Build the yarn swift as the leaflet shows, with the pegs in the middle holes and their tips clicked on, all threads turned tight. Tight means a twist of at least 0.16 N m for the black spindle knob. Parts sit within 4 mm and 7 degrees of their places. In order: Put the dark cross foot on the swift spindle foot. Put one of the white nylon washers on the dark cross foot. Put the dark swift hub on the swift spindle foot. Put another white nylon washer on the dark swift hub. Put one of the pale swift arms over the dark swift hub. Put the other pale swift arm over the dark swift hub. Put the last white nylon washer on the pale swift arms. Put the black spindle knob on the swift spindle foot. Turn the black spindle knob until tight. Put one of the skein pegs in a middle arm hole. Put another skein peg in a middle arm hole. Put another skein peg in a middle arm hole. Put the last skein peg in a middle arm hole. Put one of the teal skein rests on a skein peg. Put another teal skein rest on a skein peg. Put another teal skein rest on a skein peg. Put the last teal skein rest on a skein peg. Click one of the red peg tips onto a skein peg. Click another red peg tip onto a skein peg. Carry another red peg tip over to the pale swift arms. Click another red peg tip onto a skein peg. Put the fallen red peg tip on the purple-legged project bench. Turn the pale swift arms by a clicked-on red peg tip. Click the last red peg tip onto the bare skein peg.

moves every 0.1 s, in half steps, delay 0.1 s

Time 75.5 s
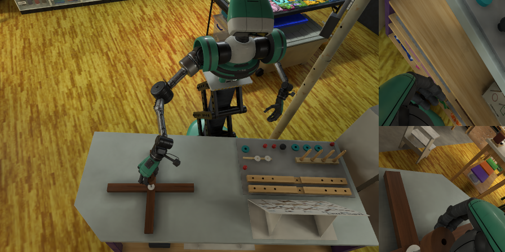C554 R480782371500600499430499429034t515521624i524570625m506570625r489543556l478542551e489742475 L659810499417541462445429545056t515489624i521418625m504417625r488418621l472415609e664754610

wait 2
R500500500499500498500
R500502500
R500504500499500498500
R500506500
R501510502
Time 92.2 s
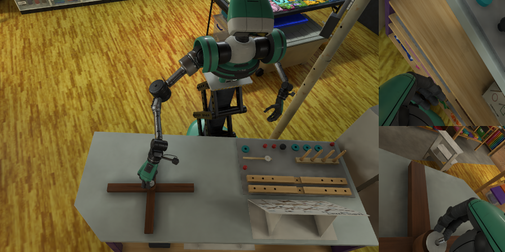C554 R480794372499600499450499413027t515525625i524568626m506566625r490543556l478542551e486744479 L659810500417541462445429545056t515489624i521418625m504417625r488418621l472415609e664754610

R500498500t500498500i500502500m500502500
R500492500t500498500i500502500m500503500
R500476500t500495500i500505500m500508500r500499501l500499501
R500458500t500492500i500508500m500510500r500500503l501498504
R500444500r500499504l500499503
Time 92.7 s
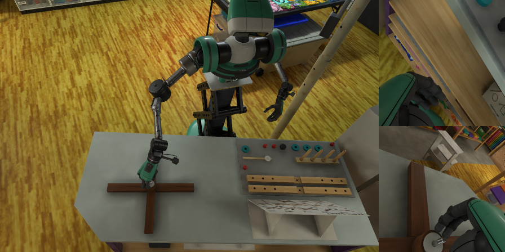C554 R480791372499600499450499413036t515521625i523573626m506572625r490543556l478542551e485743479 L659810499417541462445429545056t515489624i521418625m504417625r488418621l472415609e664754610

R502438499r500497505l501498505e489474496
R500448500r500498506l500500503
R500464500l500500503
R500482500r500501503l500500502
Rr500500502
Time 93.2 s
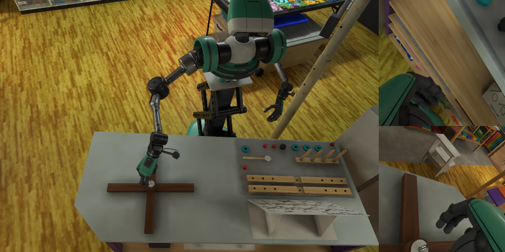C554 R480779372499600499450499413048t515515625i523578626m506578625r490540564l478540557e484738479 L659810500417541462445429545056t515489624i521418625m504417625r488418621l472415609e664754610

hold
Rl501500501
hold
Rt500497500i500504500m500502500r500500501
Rt500489501i500513501m500509501r500498512l501498506
Rt500480500i498519501m499519501r498512541l501500526
Rt501477498i498523498m498524500r495543554l497522546
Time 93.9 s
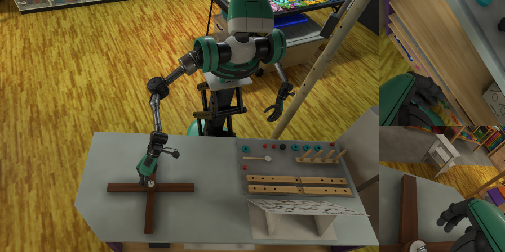C554 R480779372500600499450499413069t514505626i523590627m506587626r490538581l480537567e484738479 L659810500417541462445429545056t515489624i521418625m504417625r488418621l472415609e664754610

Rt501483497m498520499r497566541l491555541
Rr499550518l491559520
Rt500496499r502528501l495541499
Rr501511498l500519493
Rl501509495
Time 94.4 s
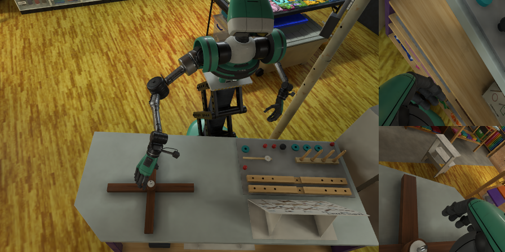C554 R480779372500600499450499413096t515488623i521605624m504606625r488603622l471599605e484738479 L659810500417541462445429545056t515489624i521418625m504417625r488418621l472415609e664754610

Rr500504499
hold
Rl500501500
hold
hold
hold
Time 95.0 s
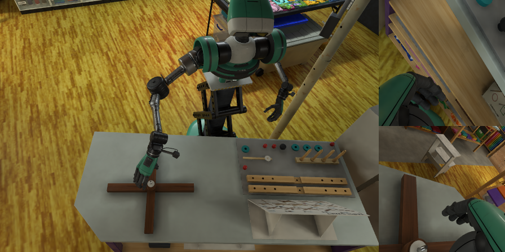C554 R480779372500600499450499413096t515488623i521605624m504606625r488607621l472605602e484738479 L659810500417541462445429545056t515489624i521418625m504417625r488418621l472415609e664754610

R530502492500498500500t500511502i500490501m500494500r500494500l500496502
R561504484t500517502i500485501m500489500r500488500l501492504
R594508476500496500500t500516501i500485501m500488500r500488500l501492504
R612508473t500512500i500488500m500488500r500488500
R624510474500496500500t500511500i500488500m500488500r500488500l500494503
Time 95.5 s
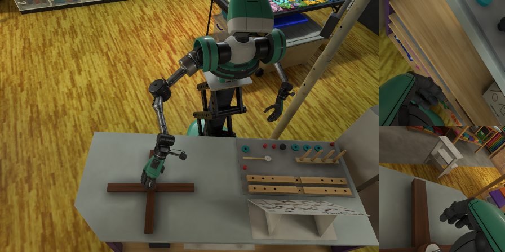C554 R493780369500600499452499412074t515504625i521590625m504595625r488595621l473597606e490743474 L659810500417541462445429545056t515489624i521418625m504417625r488418621l472415609e664754610

R623510477500496500500t500512500i500488500m500488500r500488500l500493503
R623510480500496500500t500506500i500495500m500488500r500488500l500492502
R623510482500496500500t500504500i500496500m500495500r500495500l500490501
R623510485500496500500t500502500m500495500r500495500l500489500
R623512488500496500500m500497500l500496500
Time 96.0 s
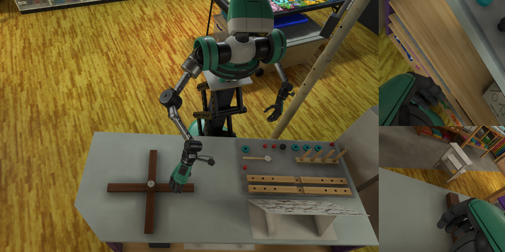C554 R525783364500600499455499411049t515515625i521578625m504580625r488580622l473584609e506749464 L659810500417541462445429545056t515489624i521418625m504417625r488418621l472415609e664754610

R622512491502496499500i500498500m500498500l500496500e567506467
R622510494502496499500t500507499i500495499m500497499e569502469
R619508496500496500500t500501500i500499500m500499500l500498500e570500473
R612510500i500501500
R585506500500498500500
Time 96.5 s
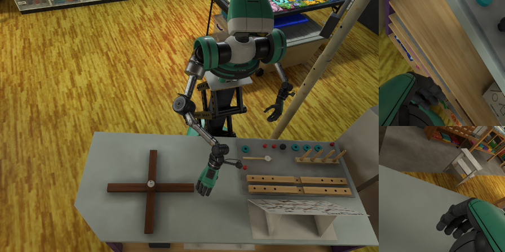C554 R556786363500600500458500409041t515519624i521574625m504576625r488577622l472579609e524750458 L659810500417541462445429545056t515489624i521418625m504417625r488418621l472415609e664754610

R557506501500498500500
R527502500
hold
hold
hold
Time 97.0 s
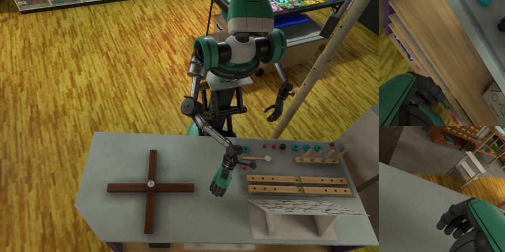C554 R567787363500600500459500409044t515518625i521576625m504576625r488577622l472579609e529750457 L659810500417541462445429545056t515489624i521418625m504417625r488418621l472415609e664754610

hold
B500502504
B499509515
R503498500 B498518531
R507496502 B496527548
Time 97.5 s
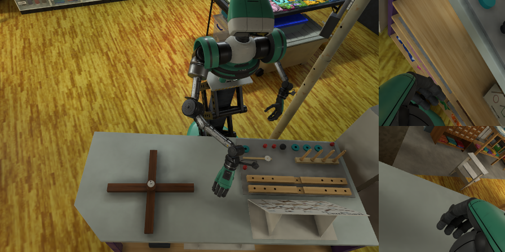C554 R572787363500600500461500408044t515518625i521576625m504576625r488577622l472579609e531750456 L662809502418541460444430543056t515489624i521418625m504417625r488418621l472415609e664754611

B495534561
B494539569
B494541572
B494541572
B495538567
